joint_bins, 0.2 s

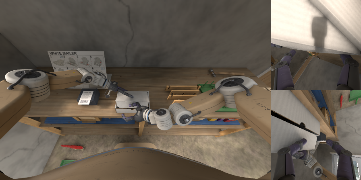R joints 70 19 -123 117 12 -46 -16, 331 48 113, 44 70 -57, -85 53 0, 55, tips 0 -34 145, 0 38 147. L joints 75 21 -111 58 -19 43 6, 463 47 98, -8 -82 -56, 75 32 -58, 122, tips 0 71 145, 0 -68 147. Torso joints 556. Base. Head 0 52. Camera 93 0 618, 61 0 -79, 0 -100 0

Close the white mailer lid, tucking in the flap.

127 128 127 128 129 128 127 134 128 127 128 128 128 128 128 129 128 130 128 126 127 216 128 128 128 128 128 128 128 128 128 128 128 128
